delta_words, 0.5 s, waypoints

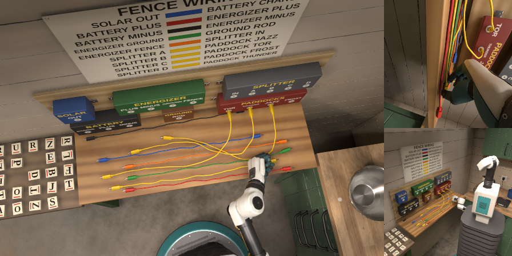R 288 1283 228, 76 53 37, -43 -3 90, 4, tips 14 34 125, 15 61 127, 6 44 75, -10 40 66, -21 39 60. Base. Camera 1293, 0 96 27, 100 0 0

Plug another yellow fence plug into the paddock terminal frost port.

R right 1 down 2 tipaway 0 close 4t503523492i505473490m500500496r500500496l501500497 B500500500
